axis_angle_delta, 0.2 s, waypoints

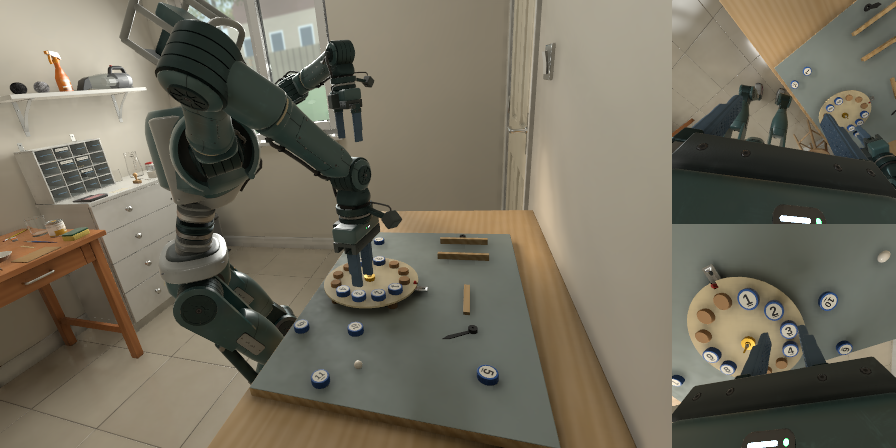R 263 -425 96, 0 -1 -100, -77 -64 0, 38. L 410 -76 325, 0 0 -100, 0 -100 0, 110. Base. Camera 30 -1015 453, 29 89 -36, 93 -35 -13

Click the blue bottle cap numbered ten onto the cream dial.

right position: -3.1 -3.8 -1.9; rotation: 0.00 0.12 0.99 2.0
left position: 0.0 0.0 0.0
base: 0.0 0.0 0.0
